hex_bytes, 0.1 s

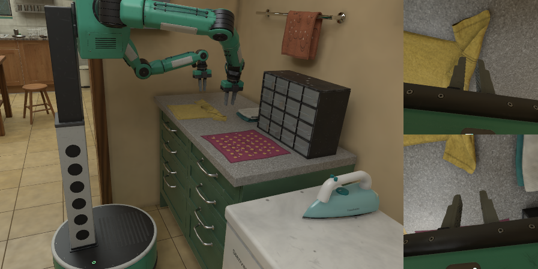R 168 457 1586, -6 99 12, 92 1 39, 29. L 28 476 1931, 8 100 -6, 92 -5 39, 17. Base. Camera 1485, 2 38 93, 100 -5 0

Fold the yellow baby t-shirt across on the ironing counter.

800800800800800800BC07487AA82E7F7823803D8C800800800
